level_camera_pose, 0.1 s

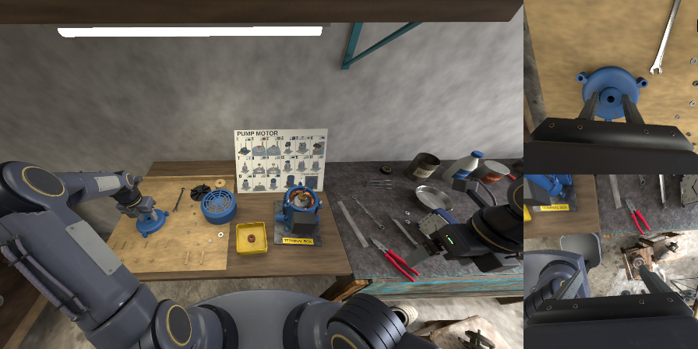R 373 403 133, 0 100 0, 100 0 3, 104. L -466 665 385, 0 100 1, 100 0 4, 43. Base. Camera 1575, 0 73 69, 100 0 0
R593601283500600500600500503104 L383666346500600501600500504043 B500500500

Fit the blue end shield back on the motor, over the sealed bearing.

L384664346500600500600500504033
